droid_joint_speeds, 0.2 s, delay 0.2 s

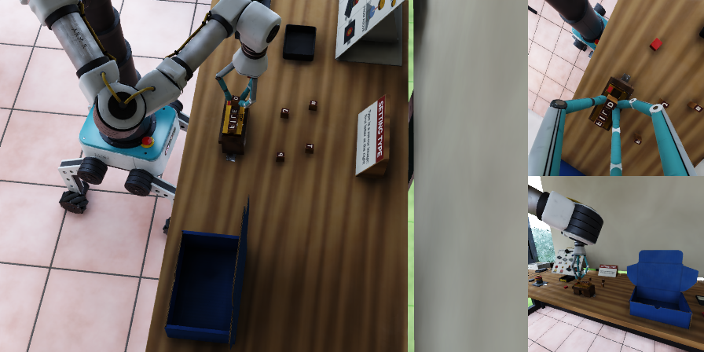R joints 55 41 -71 115 72 -101 61, 454 -153 118, -16 -4 -99, 98 14 -17, 14, tips 0 -27 199, 5 4 199, -6 4 199. Torso joints 479. Base. Camera 761 -1141 1568, -11 47 -87, 97 26 2

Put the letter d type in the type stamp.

[-0.05, 0.00, -0.03, -0.04, -0.07, 0.06, -0.04, 1.00, 0.000, 0.000, 0.000, 0.000, 0.000, 0.000, 0.000, 0.000, 0.000, 0.000, 0.000, 0.000, 0.00]
